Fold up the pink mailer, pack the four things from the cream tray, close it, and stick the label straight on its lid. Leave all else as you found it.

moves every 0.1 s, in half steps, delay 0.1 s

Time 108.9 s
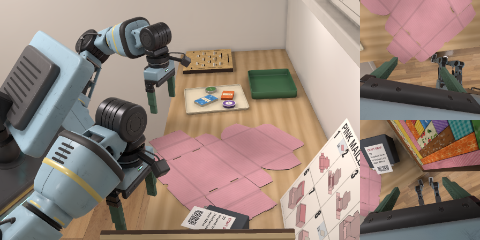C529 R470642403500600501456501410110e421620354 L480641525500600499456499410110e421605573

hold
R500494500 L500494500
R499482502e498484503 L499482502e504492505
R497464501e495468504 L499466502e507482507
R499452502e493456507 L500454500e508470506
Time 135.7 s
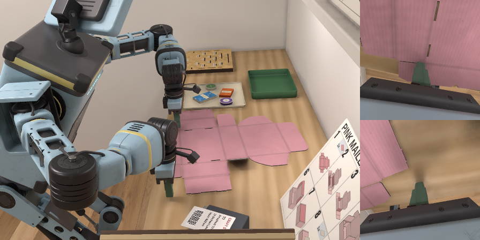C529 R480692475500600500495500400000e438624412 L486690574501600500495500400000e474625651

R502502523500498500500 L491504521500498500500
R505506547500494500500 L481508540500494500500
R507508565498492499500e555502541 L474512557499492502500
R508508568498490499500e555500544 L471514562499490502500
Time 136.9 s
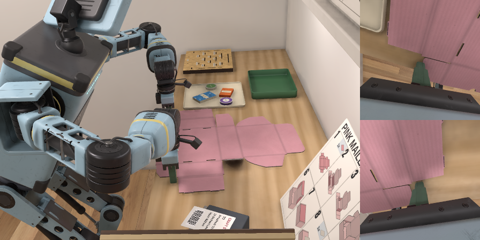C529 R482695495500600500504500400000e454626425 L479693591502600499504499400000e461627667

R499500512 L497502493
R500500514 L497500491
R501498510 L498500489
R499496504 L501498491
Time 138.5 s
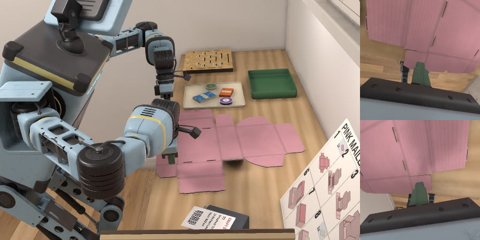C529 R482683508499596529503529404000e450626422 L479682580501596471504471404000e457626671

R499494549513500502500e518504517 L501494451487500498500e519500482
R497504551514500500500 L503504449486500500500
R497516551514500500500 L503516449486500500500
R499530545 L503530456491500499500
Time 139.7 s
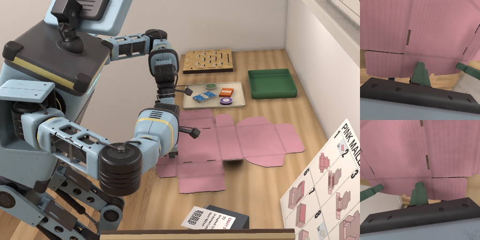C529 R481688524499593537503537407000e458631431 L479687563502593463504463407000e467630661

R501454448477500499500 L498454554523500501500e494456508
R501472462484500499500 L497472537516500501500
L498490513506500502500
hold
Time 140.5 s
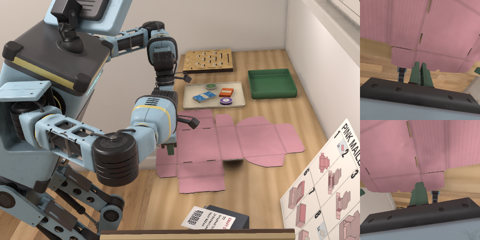C529 R482681515500597524498524403011e457624429 L480678572501597477504477403019e466622662

R504470469488548497532e493468493 L544444491523500501528
R503472471488550499532e495472497 L565460456522500500539
R503476478493550500500e495474497 L575476434519500500500
R503480485497550498513 L576490428514500500531
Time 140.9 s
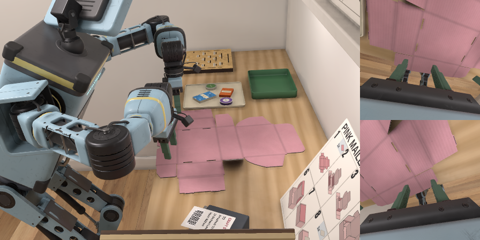C529 R482674509508599515463517409058e456617427 L492669565501600493504493400072e476614646

R500484493498550496500 L570512431512500501500
R499486502499550497505 L559538440510500499500
R500490507502550497500 L539570463506500499500e518528447
R498494511505550496506 L516590487e508540481
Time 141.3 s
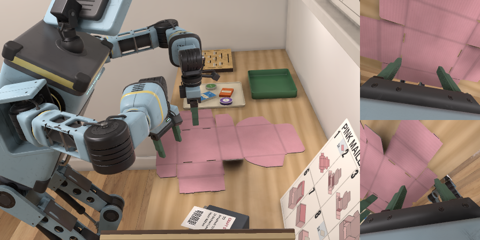C529 R482672509515598510432517428073e457615428 L504676552500600500504500400092e483617628

R497494512506550494500 L503586499e503542495
R498492513506550494505 L499570502
R498494511504550493500 L500554500
R498498511504548493506e514492519 L500540500
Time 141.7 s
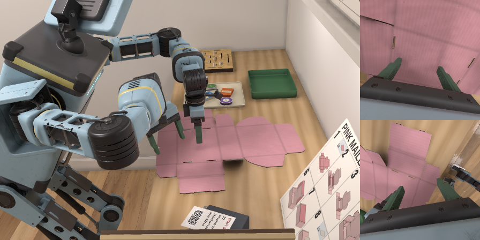C529 R482670511522597507412523459084e459614431 L504691552500600500504500400092e484625627

R498504513506548494500e515494522 L500530500
R497512515506548494500e518502524 L499526502
R500534514505538496500e520518525 L499528502
R501556513504526498500e517532521
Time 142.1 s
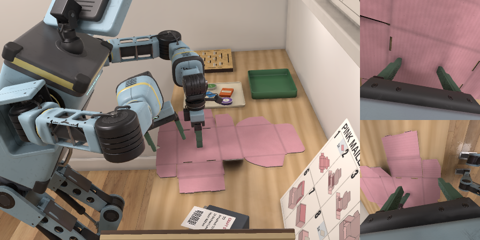C529 R481672514527596503405527488090e461613435 L504693552501600499504499400091e484626627

R503556509e512530518
R503544507500504500505
R502528504
hold
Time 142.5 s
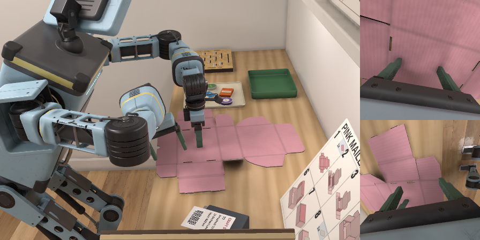C529 R481683516528596501404528497095e465620439 L504693552501600499504499400091e483626627

R503500499500498500497
hold
hold
hold
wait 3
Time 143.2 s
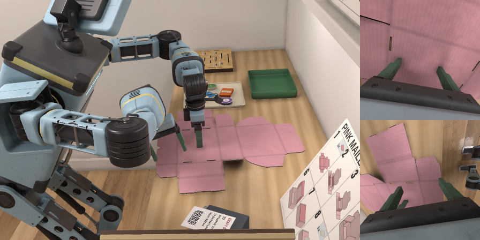C529 R481683516528596501404528496092e465620439 L504693552501600499504499400091e483626627

hold
R506502499
hold
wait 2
R501498477496480509487
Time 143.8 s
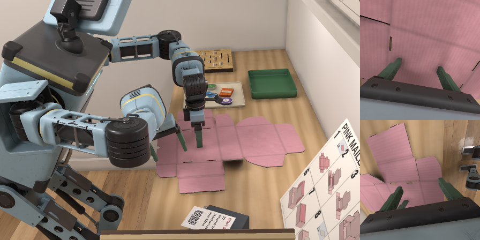C529 R481683516528596501404528496092e464620439 L504693552501600499504499400091e483626627

R499494454492460519475
R500492442493452522500 L499524502
R499492444493452522484 L500518500
R499492444493450522500 L503518495
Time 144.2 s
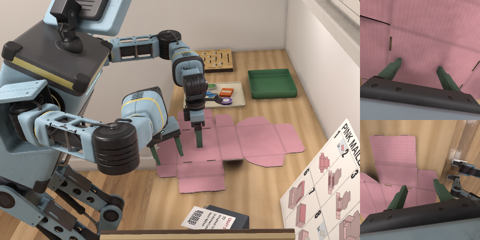C529 R481681505513599503408513464053e457618429 L504693552501600499504499400091e483626627

R499496447492450519488 L506516487502502501500
R500500450493448514500 L510518478500504500500
R503504452495448511488e477496477 L514518471500504500500
R503506456496446507500e477498477 L518516466501504498500
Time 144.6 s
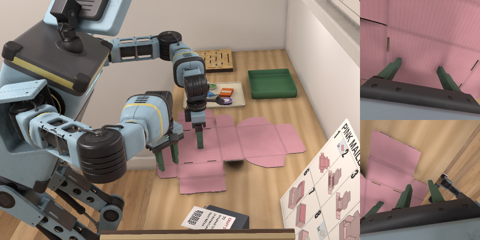C529 R480681494502600501427502431029e451618422 L506693548500600499502499400090e484626623

R505508460498446503489e477500480 L518516466501506498500
R505510463499446502500 L517516463501506498500
R505514463499446502490 L516516465500504500500
R504518464499446502500 L515516467500504500500
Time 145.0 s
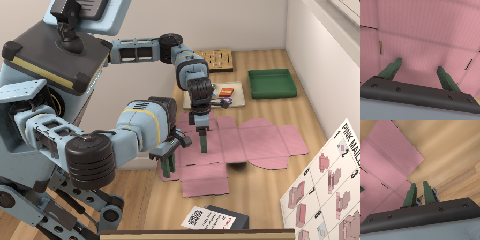C529 R481682487500600500456500410012e447618419 L509693542500600499498499400092e485627617

R506520466500448500494 L514516471501504498500
R505530470500456500500 L514516476501504498500
R504536479500466500500 L508516484
R503526488500482500500 L504516491
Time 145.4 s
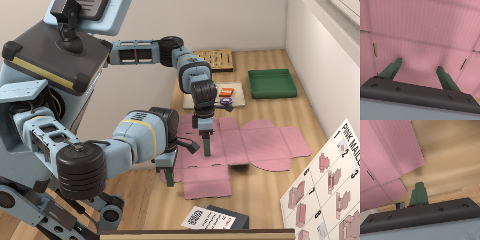C529 R481688480500600500492500400000e442622414 L511693537500600499495499400091e485627610

hold
hold
R503502499
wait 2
R505504518500494500500 L485496504
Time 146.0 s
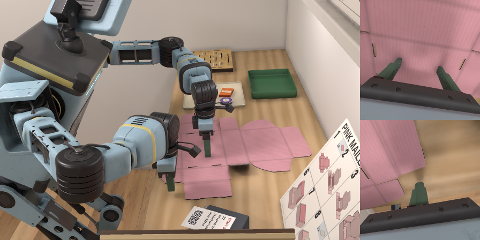C529 R481690479500600500494500400000e441622414 L511693536500600499495499400091e485627610

R507508536500488500500e534496525 L466478511500498500495e500478522
R508510542499488502500 L442476522500496500500
R504508534500492500500 L421488532500494500491
R501504520500496500500 L413498534500492500500
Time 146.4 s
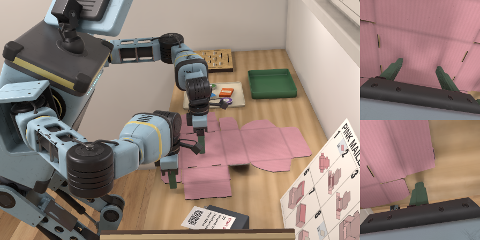C529 R483691486499600500501500400000e448622419 L502690539500600499497499400082e485624617

L416502529502492501500
L428512522502494501500e496500524
L444520516e497504515
L470522509e499508509
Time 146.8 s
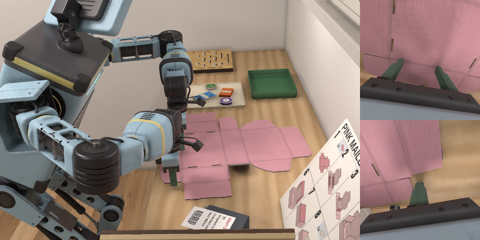C529 R483691487500600500502500400000e449622420 L487691545501600500502500400082e484624622

L491522503499498502503
L499520502500500500503
L499528502502500501503
L501530503502500501497
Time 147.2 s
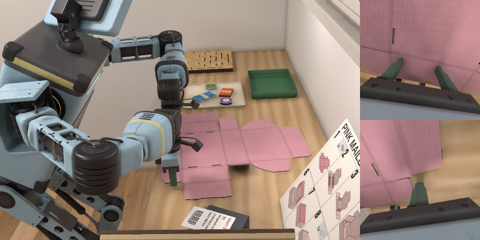C529 R483691487500600500502500400000e449622420 L483693546502600499502499400084e484625623

hold
hold
R502510504 L499530504501500503507
R500520507500502500500
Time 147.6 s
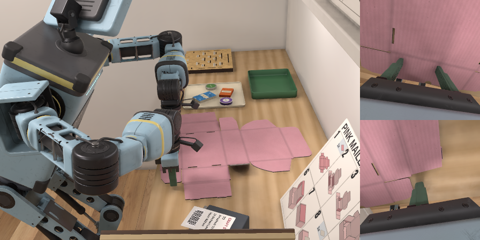C529 R483692488500600500502500400000e449623420 L483693546501600499502499400083e484626623

R499522509
R500516507
R502508504
hold
hold
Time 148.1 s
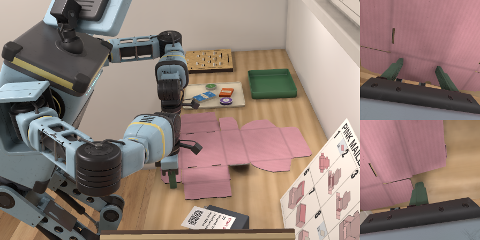C529 R482695489500600500501500400000e450624421 L483693546501600499502499400083e484626624

R502504508
R503502514
R502500516
R502500511
hold
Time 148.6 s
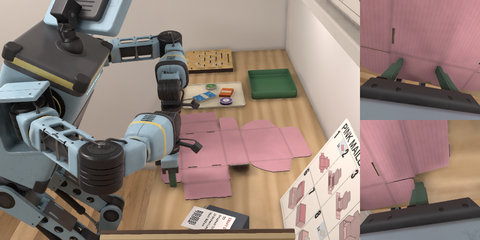C529 R482694491500600500502500400000e451624422 L483693546501600499502499400083e484626624

hold
R503500509
R503500514
hold
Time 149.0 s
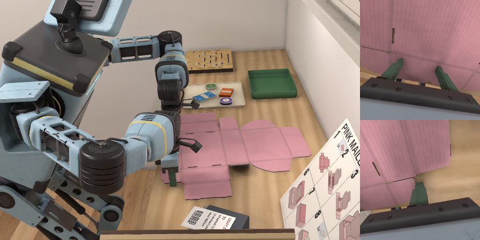C529 R482695491500600499501499400000e452624423 L483693546501600499502499400083e484626624

R503498514
R504494512 L499530502
R504488512
R503484514506500499500
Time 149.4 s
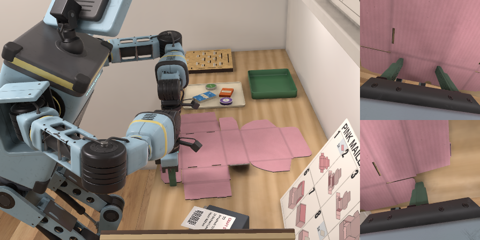C529 R482694491500600498501498400000e452624423 L483693546501600499502499400083e484626624

R503482514507500500500
R503488514
hold
R503500509
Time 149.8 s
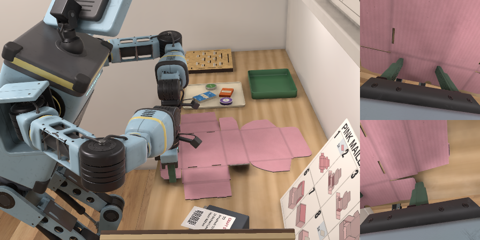C529 R482691492500600500501500400000e452623423 L483693546501600499502499400083e484626624

hold
R502498511506500499500
R503490514514500500500
R502482518523500501500
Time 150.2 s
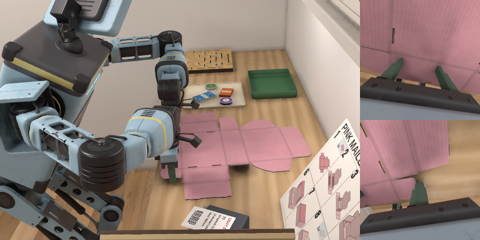C529 R482690492500600503501503400000e451623422 L483693546501600499502499400083e484626624

R502478523529500500500
R503478528529500500500e477498480
R501484534526498500500
R501490539522498500500
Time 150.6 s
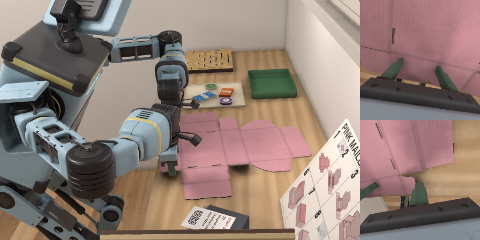C529 R482684495500598520501520402000e446622417 L483693546501600499502499400083e484626624

R501496546519500500500
R502494547516500501500
R501490546516500501500
R501494549514500500500
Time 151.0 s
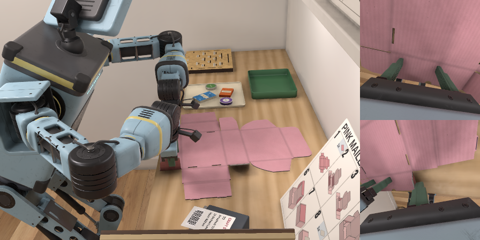C529 R482683505499595532501532405000e448624419 L483693546501600499502499400083e484626623

R501504553514500500500
R501516553514500500500
R502530544e520518520
R503538535e522514522
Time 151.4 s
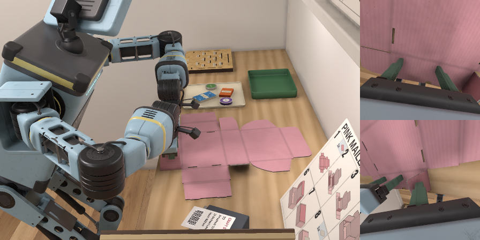C529 R482685516500592540501540408000e452628423 L483693546501600499502499400083e484626623

R502536526
R502528516
R502520508
R503512502
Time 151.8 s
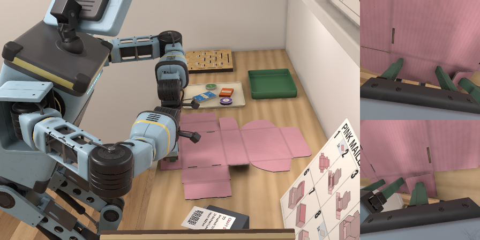C529 R482691520500592540501540408000e455630426 L483693546501600499502499400083e484626623

R504488491496500499500
R504466476488500499500
R501454458480500501500
R505454441476500501500
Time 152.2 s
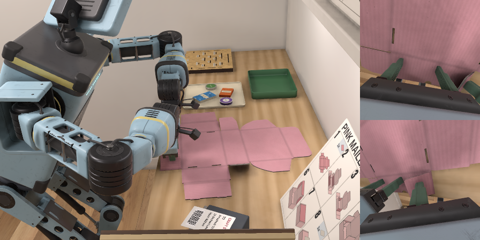C529 R482685515500595533501533405000e454626426 L483693546501600499502499400083e484626623

R524466424474500500500e487458487
R545482417474500500500
R568496425478500500500
R584504438483500501500
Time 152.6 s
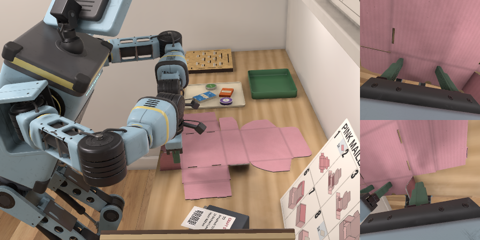C529 R490681499500599516501516401000e453620424 L483693546501600499502499400083e484626623

R593510454487500501500
R597514466492500502500e528500530
R601518478496500499500e536502543
R603518486
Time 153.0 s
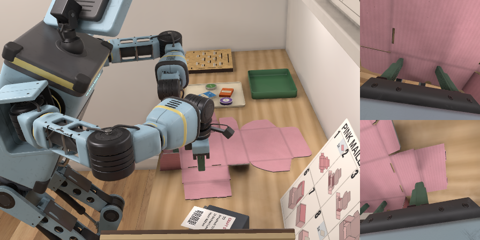C529 R510683490499600509501509400000e458620430 L483693546501600499502499400083e484626623

R598518493
R592520499501500498500
R579516504503500499500
R562514505503500499500
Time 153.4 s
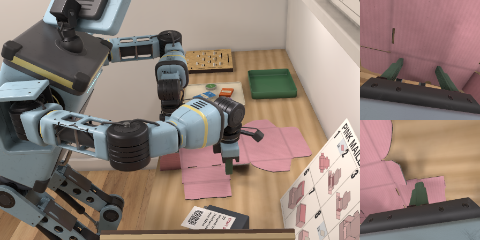C529 R529686489499600510501510400000e466623442 L483693546501600499502499400083e484625623

R537510503
hold
hold
hold
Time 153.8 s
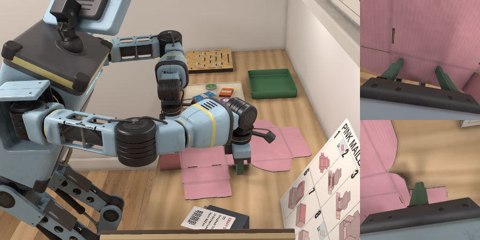C529 R533687490500599510501510401000e468624445 L483693546501600499502499400083e484625623

hold
R505502518507500500500
R505500532513498499500
R503496535514498500500
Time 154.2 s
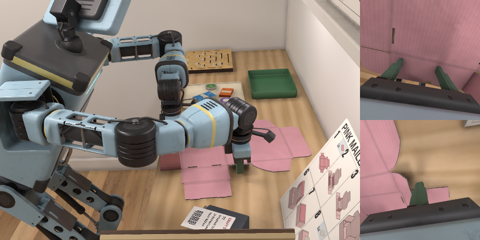C529 R534687493500599515502515401000e468625446 L483693546501600499502499400083e484625623

R501492532514500500500
R501490527513500502500
R502492530515500503500
R501490534516500501500
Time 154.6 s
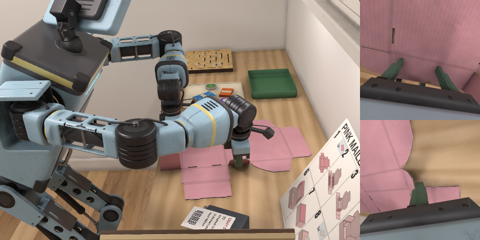C529 R534685499500597525502525403000e468626446 L483693546501600499502499400083e484625623

R501490539514500500500
R501490546514500500500
R502496552513498502500
R501506553513498502500
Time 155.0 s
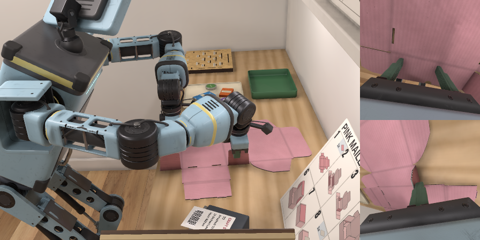C529 R533682509499594535502535406000e469627448 L483693546501600499502499400083e484625623

R502518552514500500500
R502532544e506516516
R501540534
R502536526
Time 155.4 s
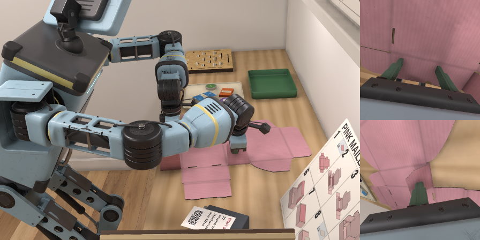C529 R533688518500591541502541409000e471631452 L483693546501600499502499400083e484626623

R502528516
R503520509
R502512504 L499524504502500501505
R501490491494500501500 L503500509
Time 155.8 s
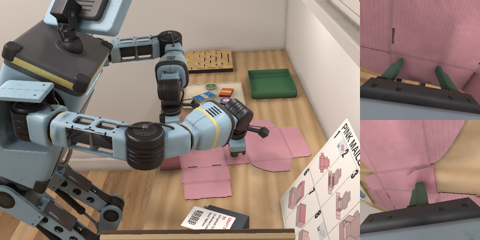C529 R533692521500591541502541409000e471633454 L483693546501600499502499400083e484626623

R502466475487500501500 L510472521502500501490
R503452456479500498500 L525456545500500500488
R493454445475500498514 L535460571500500500480
R462468449471500500508 L542476585e474480579
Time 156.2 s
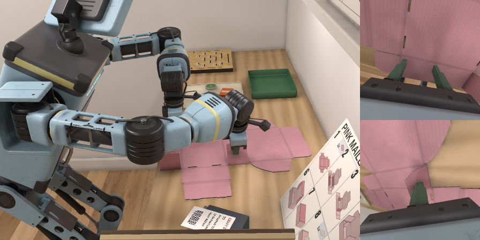C529 R533683513500596528502528404001e471626452 L488686555501600499503499400053e482622633

R430486461469500499535 L544486589500500500487
R416500500474500500500 L543490588
R418504537478500500540 L545490587500500500486
R424508560483500501540e513480530 L554494581
